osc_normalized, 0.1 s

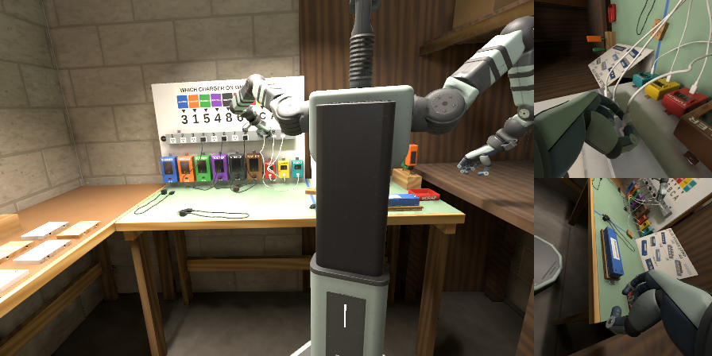R 333 -379 173, 0 0 -100, 42 91 0, 14, tips 14 21 90, 14 58 91, 5 37 62, -9 33 55. L 564 531 283, 59 28 -75, -34 94 9, 6, tips 15 -25 91, 15 -50 93, 6 -38 53, -9 -37 47. Base. Camera -820 -64 447, 89 38 -25, 38 -92 -5

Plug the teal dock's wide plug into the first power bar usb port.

[0.000, 0.000, 0.000, 0.000, 0.000, 0.000, 0.65, 0.000, 0.000, 0.000, 0.000, 0.000, 0.000, 0.000, 0.000, 0.000, 0.000, 0.000, 0.000, 0.002, -0.001, 0.002, 0.000, 0.000, 0.000, 1.00, 0.000, 0.000, 0.000, 0.000, 0.000, 0.000, 0.000, 0.000, 0.000, 0.000, 0.000, 0.000, 0.000, 0.000, 0.000]
